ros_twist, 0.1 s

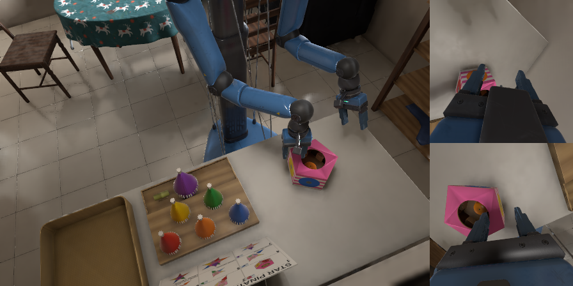R 473 19 159, 12 -3 -99, -36 -93 -1, 56. L 456 281 186, 49 9 -86, 82 27 50, 70. Base. Camera 900 -361 1094, -53 11 -84, 35 93 -10

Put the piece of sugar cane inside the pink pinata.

right_twist: {linear: {x: -0.065, y: -0.249, z: 0.068}, angular: {x: 0.00, y: -0.05, z: -0.54}}
right_gripper: {position: 0.056}
left_twist: {linear: {x: 0.000, y: 0.000, z: 0.000}, angular: {x: 0.00, y: 0.00, z: 0.00}}
left_gripper: {position: 0.070}
cmd_vel: {linear: {x: 0.000, y: 0.000}, angular: {z: 0.00}}
